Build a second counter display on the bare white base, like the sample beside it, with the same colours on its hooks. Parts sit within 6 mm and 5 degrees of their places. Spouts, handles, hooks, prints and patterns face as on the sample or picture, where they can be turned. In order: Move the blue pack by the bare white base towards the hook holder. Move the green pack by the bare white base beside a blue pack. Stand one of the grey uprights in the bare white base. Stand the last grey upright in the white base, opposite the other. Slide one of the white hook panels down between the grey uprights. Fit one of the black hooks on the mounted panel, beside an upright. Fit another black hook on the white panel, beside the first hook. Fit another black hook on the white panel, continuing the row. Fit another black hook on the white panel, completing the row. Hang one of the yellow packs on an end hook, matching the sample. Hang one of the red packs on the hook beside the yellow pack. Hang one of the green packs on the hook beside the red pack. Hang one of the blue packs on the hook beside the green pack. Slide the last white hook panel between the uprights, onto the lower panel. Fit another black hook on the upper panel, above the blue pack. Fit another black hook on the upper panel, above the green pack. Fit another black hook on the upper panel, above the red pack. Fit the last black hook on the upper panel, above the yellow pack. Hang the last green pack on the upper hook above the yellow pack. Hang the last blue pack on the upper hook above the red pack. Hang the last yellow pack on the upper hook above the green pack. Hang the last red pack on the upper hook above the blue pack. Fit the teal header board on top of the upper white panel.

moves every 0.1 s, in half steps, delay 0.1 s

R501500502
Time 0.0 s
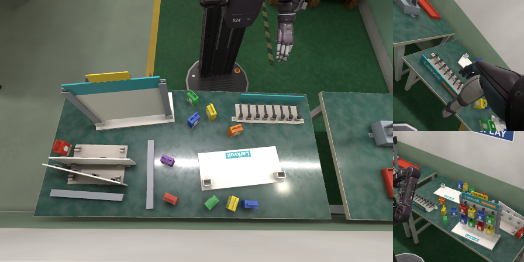C570 R597670405500600500516500401080t513490603i518589604m503590605r489590602l476588586e534596412

R501496502
R500486500e500486500
R502472499e500472500
R502458499e500458500
R502448501e498452501
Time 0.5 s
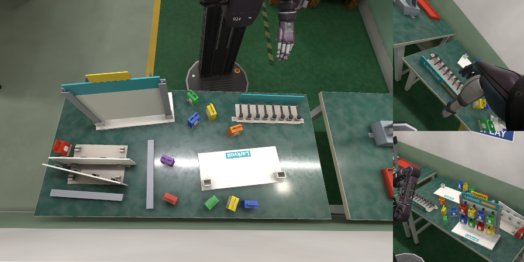C570 R597666405500600500516500401080t513490603i518589604m503590605r489590602l476588586e534591412

R501442502e496450501
R501446502e496452501
R501454502e500454500
R502456501e502454499
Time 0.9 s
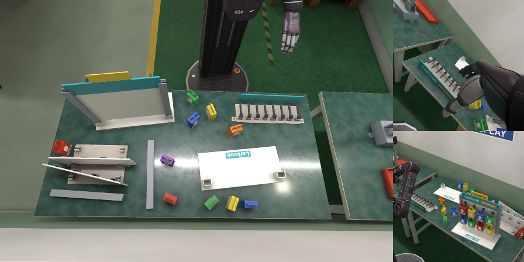C570 R597656405500600500516500401080t513490603i518589604m503590605r489590602l476588586e533581412

R502454501e500454500
R502454501e500454500
R501454502e500454500
R501454502e500454500
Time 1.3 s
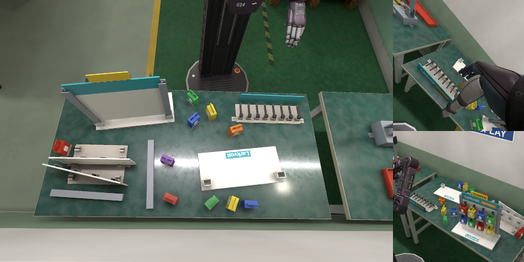C570 R597647405500600500516500401080t513490603i518589604m503590605r489590602l476588586e534572412

R500454500e500454500
R500456500e500454500
R501458502e502454499
R501462502e506456498
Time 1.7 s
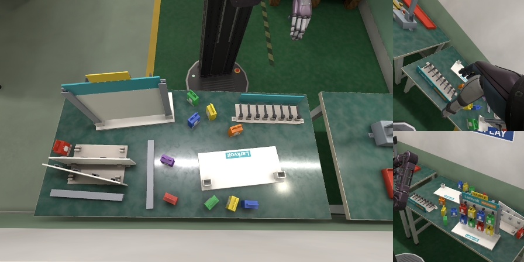C570 R597638405500600500516500401080t513490603i518589604m503590605r489590602l476588586e533563412

R502474501e505466497
hold
hold
hold
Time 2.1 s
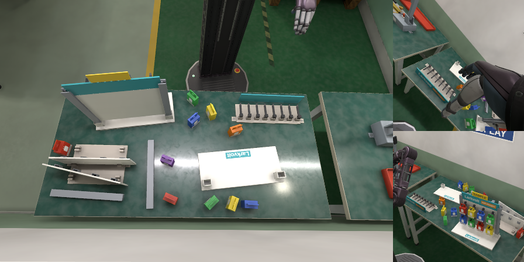C570 R597634405500600500516500401080t513490603i518589604m503590605r489590602l476588586e534559412

hold
hold
hold
B503499501
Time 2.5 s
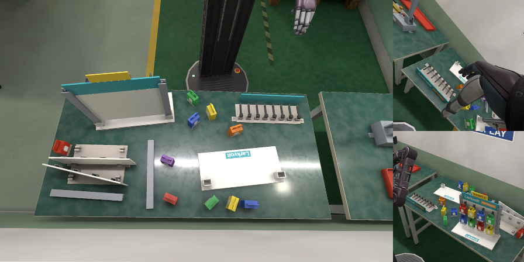C570 R597634405500600500516500401080t513490603i518589604m503590605r489590602l476588586e534559412

B510495505
B520490510
B530485515
B539481519
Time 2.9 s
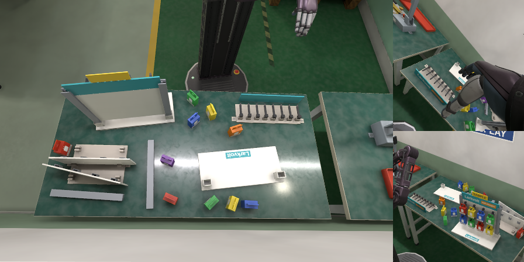C570 R597633399500600500519500402080t513490603i518589604m503590605r489590602l476588586e534559404

B547477523
B554474526
B559472528
B562470530
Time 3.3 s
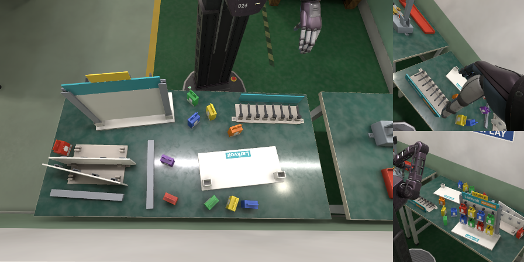C570 R597633378500600500526500403080t513490603i518589604m503590605r489590602l476588586e534559379

B563470531
B561471530
B560472529
B555474527
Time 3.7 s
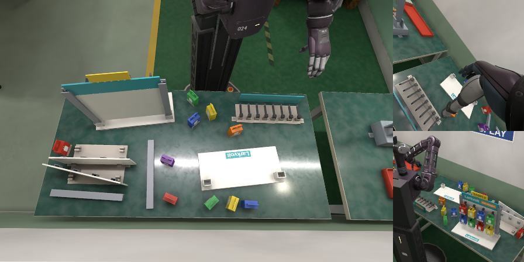C570 R599634351500600500535500406080t513490603i518589604m503590605r489590602l476588586e536559350

B550476524
B543479521
B535483517
B525488513
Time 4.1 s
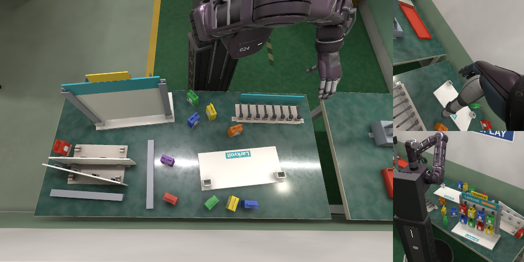C570 R602634336500600501540500408080t513490603i518589604m503590605r489590602l476588586e539559329

B515492508
hold
hold
R499498504
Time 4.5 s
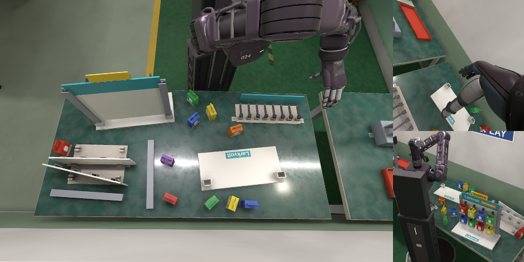C570 R602633334500600500541500409080t513490603i518589604m503590605r489590602l476588586e540559324

hold
hold
hold
hold
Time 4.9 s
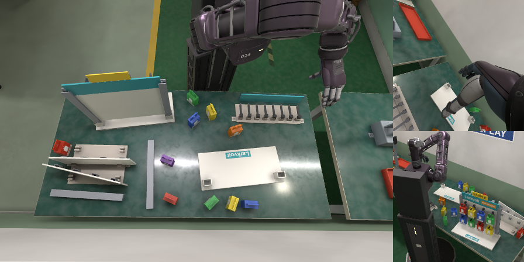C570 R602633334500600500541500409080t513490603i518589604m503590605r489590602l476588586e539559324

hold
R490512484498496501500t500507501i500492501m500492500r500492500l500494503e489496497
R478526464497490503500t500504501i500496501m500499500r500494500l500496502e478502485
R468546442493480506500t500517503i500492502m500494500r500493500l500495502
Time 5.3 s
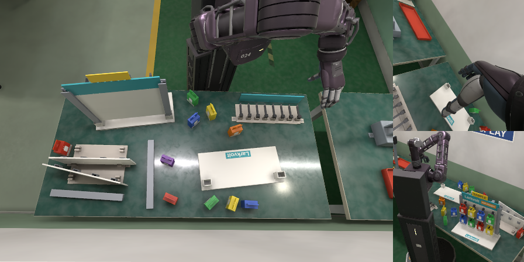C570 R600636330500600499544499410077t513494604i518583605m503585605r490584602l476584588e537559323

R465560429491474506500t500506500i500495500m500495500r500495500l500496502
R463570423489468507500i500496500m500495500r500495500
R465572422489468507500m500495500e456558433
R463574421489468507500t500503500i500499500m500498500
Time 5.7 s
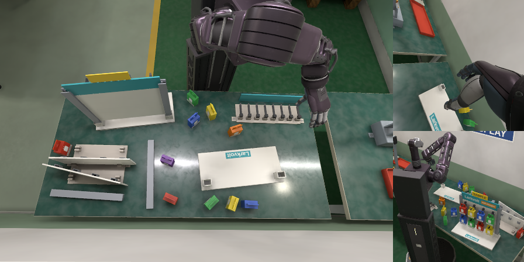C570 R593648316496600493561497421066t513501605i518579606m503581605r490579602l476580590e530567312

R463572421489468507500t500516501i500492501m500494500
R463572423489468507500t500499500i500499500m500499500e440570445
R463572423489468507500e427590443
R463572423489468507500t500491499e416604447
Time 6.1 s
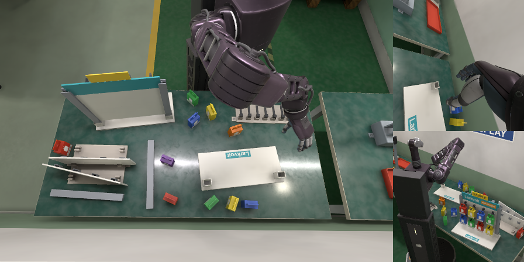C570 R586663300493599485577495437060t513505605i518577606m503578605r490579602l476580590e518582300

R463570421489468507500e409610460
R463572421489466507500e412608473
R463572423487468507500e426592486
R463572423487468505500e443576496
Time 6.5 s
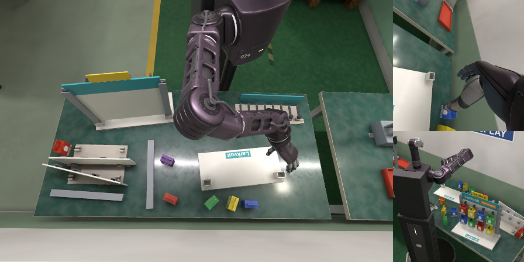C570 R578677284493597477589496455065t513501605i518578606m503578605r490579602l476580590e502602294

R463572423489468507500e451568501
R463570423489468507500e468554502
R463570423489468507500e478548502
R466568426489468507500e496534499
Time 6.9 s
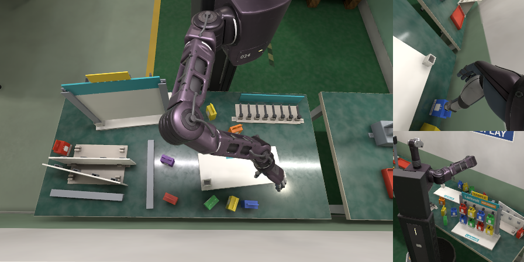C570 R570693266495595468598498479065t513500605i518578606m503578605r490579602l476580590e495614295

R468558434491472504500e511518495
R477548450491478504500
R485532465493484504500
R491516482
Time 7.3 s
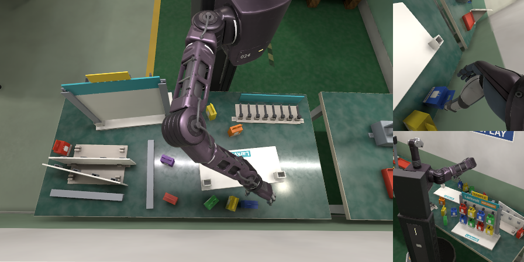C570 R565702257497593463600500492065t513500605i518578606m503578605r490579602l476580590e498616294

hold
hold
hold
hold
hold
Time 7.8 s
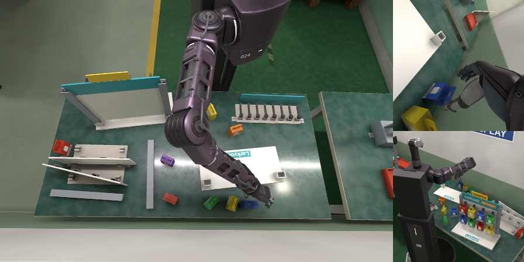C570 R565702256497593463600501493065t513500605i518578606m503578605r490579602l476580590e499616294

hold
R503498505
hold
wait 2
R498522494
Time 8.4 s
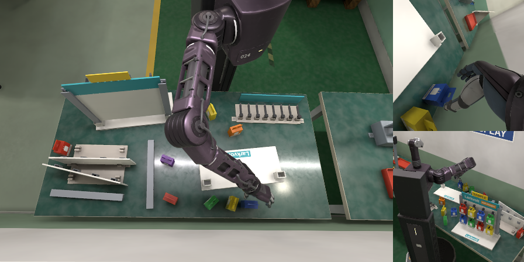C570 R565702256497593463600501493065t513500605i518578606m503578605r490579602l476580590e499616294

R496544486500498500500
R496562478
R498562476
R499556480
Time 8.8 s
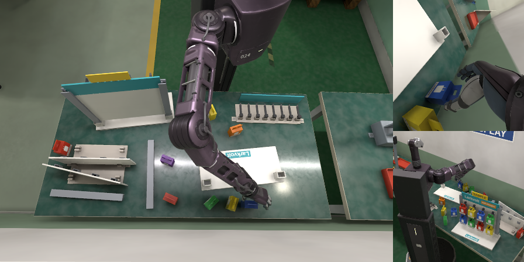C570 R564711253497593463600501494065t513500605i518578606m503578605r490579602l476580590e503624294

R500542485
R500522494
hold
hold
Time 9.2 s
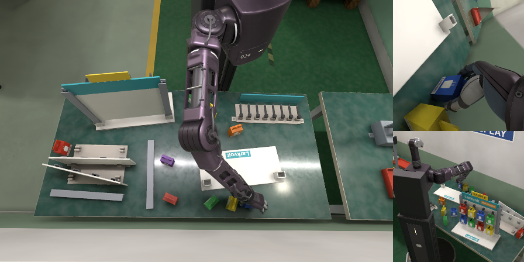C570 R564719250497593463600501494065t513500605i518578606m503578605r490579602l476580590e506629294

R501498502
hold
Rt500505500i500497500m500495500r500495500l500498501
hold
Rt500505500i500497500m500495500r500495500l501497501
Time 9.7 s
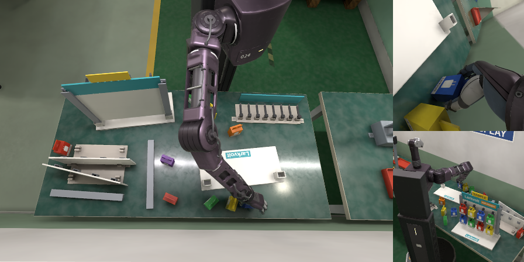C570 R564719250497593463600501494059t513504605i518576606m503575605r490575602l476579590e506629294

Rt500505500i500497500m500495500r500495500l501496501
Rt500505500i500497500m500495500r500495500l500496501
Ri500497500m500495500r500495500l500493501
Rt500499500i500496500m500499500r500495500
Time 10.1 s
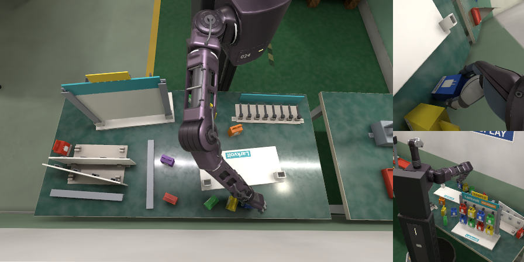C570 R564718250497593463600501494051t513507605i518573606m503571605r490570602l477573592e506629294

Rr500495500l500495500
Ri500496500r500495500l500497500
Ri500496500r500495500l500497500
Ri500501500r500498500l500499500
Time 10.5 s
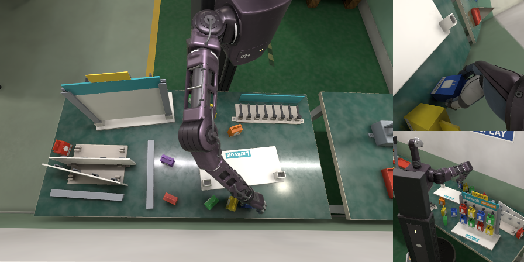C570 R564718250497593463600501494052t513505605i518569606m503570605r490564602l477568592e506629294

Rt500506500i500499500m500498500r500501500
Rt500510500i500498500
Rt500509500i500496500r500502500
R503486503i500495499m500497499l500499500
R508462506m500496499r500499500
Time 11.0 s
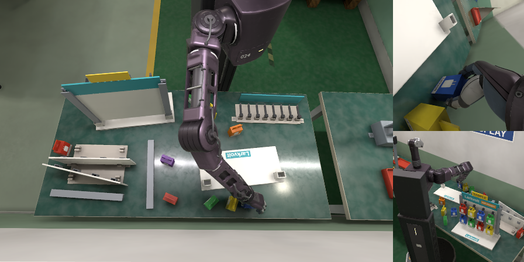C570 R564718250497593463600501494049t513508605i518570606m503570606r490565602l477567592e506628294

R522448515r500499500
R543450532500498500500
R561462544500496500500
R568468548
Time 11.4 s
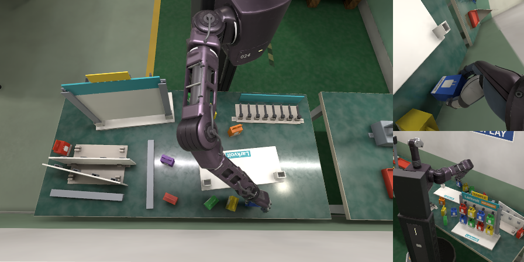C570 R570710253498593463600500495049t513508605i518569605m503570605r490564602l477566592e507622293

R570472548500496500500
R571474550499496498500
R571476550499496498500
R569478552502496499500
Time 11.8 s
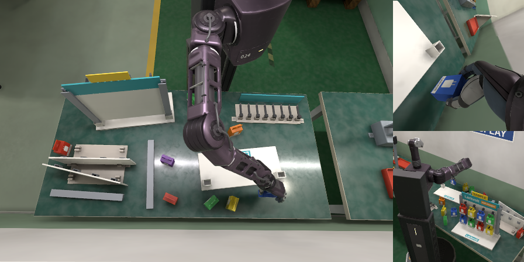C570 R583705262499593462600500497049t513508605i518569605m503570605r490564602l477566592e512622293

R569480552500496500500
R569482552500496500500
R568486555
R568490557500496500500e553502507
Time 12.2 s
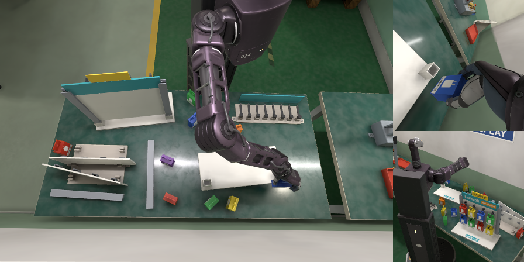C570 R597701272500593463600500500049t513508605i518569605m503570605r490564602l477566592e521622293

R568494555e560508509
R570498554499496498500e557510512
R570506554
R570510554500496500500
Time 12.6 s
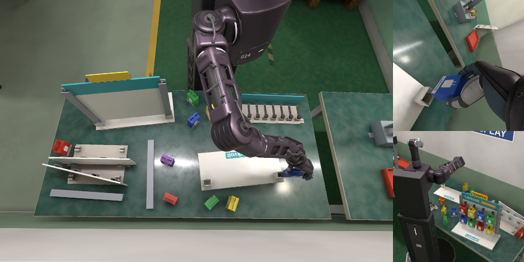C570 R611700283501593463600500502049t513508605i518569605m503570605r490564602l477566592e532624295

R567518553500496500500
R568520555
R567526553499496498500
R567528553
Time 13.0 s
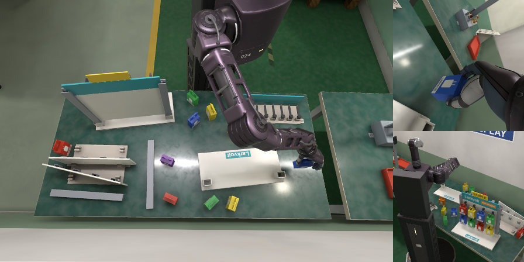C570 R626705294502593463600499504049t513508605i518569605m503570605r490564602l477566592e544630301

R565532551498496501500
R563534550498496501500e558548547
R557532543e543554547
R546528535499498498500e531552541
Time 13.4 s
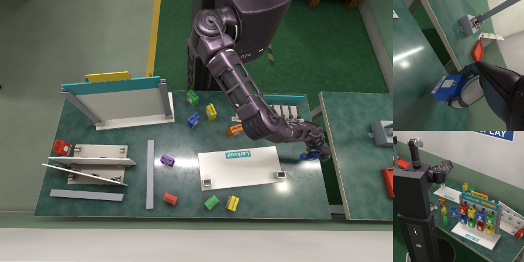C570 R637711302503593463600500507049t513508605i518569605m503570605r490564602l477566592e555639309

R529518523e520536530
R514508513e508518514
Re501506504
hold
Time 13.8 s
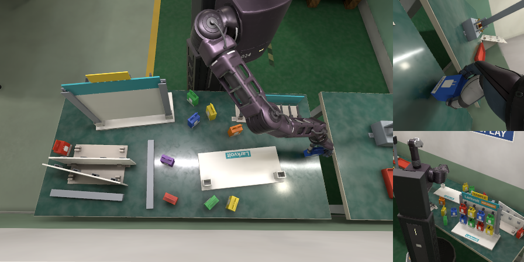C570 R642714306503593463600499507049t513508605i518569605m503570605r490564602l477566592e558643313

hold
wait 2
R498500501
R498500499
hold
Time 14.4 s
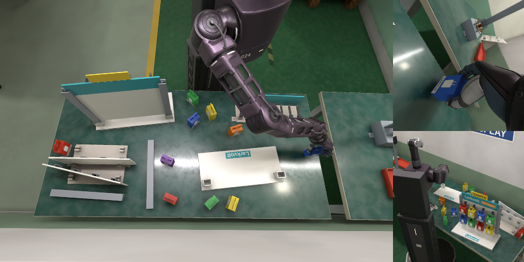C570 R642714305504593462600499507049t513508605i518569605m503570605r490564602l477566592e558643313

hold
hold
R501510502499498504500e503514510
R501522504497498505500e505526517
R501526504497500505500e503530520
